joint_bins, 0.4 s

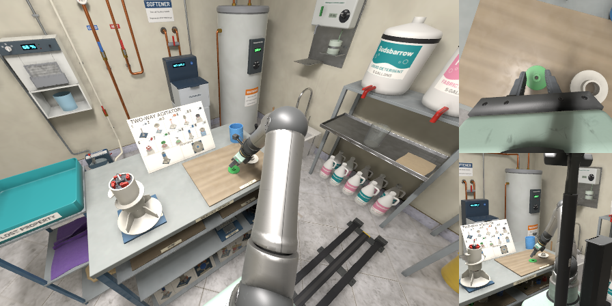R joints 47 47 14 93 36 30 89, 596 -299 61, 48 20 -86, 38 -92 0, 38. Torso joints 536. Base. Camera 4 104 737, 64 -41 -65, -54 -84 0

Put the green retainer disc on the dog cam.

129 131 129 127 129 126 126 89 128 128 128 128
